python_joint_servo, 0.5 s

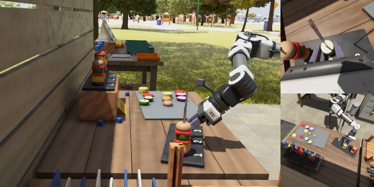R joints 36 99 -104 94 -129 77 98, 909 6 54, 61 -36 -70, -51 -86 0, 40. Torso joints 571. Base. Camera 1358 780 403, -34 -90 -26, -94 34 3
arm.servo_j([0.631, 1.723, -1.821, 1.646, -2.247, 1.352, 1.715])
arm.gripper.move(0.040)
torso.move(0.571)
base.move(0.000, 0.000, 0.000)

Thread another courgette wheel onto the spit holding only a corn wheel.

arm.servo_j([0.631, 1.725, -1.819, 1.644, -2.239, 1.354, 1.708])
arm.gripper.move(0.053)
